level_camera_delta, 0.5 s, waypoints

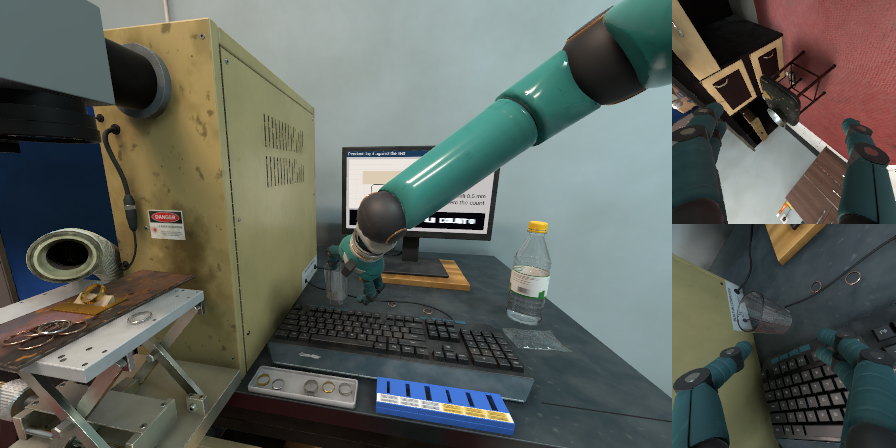R 27 230 515, -16 70 69, 72 56 -40, 72, tips 0 -45 145, 12 44 147, -12 44 146. L -252 459 -293, -42 57 71, -24 68 -69, 126, tips 0 75 145, 12 -74 147, -12 -74 147. Base. Head -36 12. Camera 1072, 0 21 98, 100 0 0

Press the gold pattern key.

R500523501500500500499t500501500i500500500m500499500 B500500500
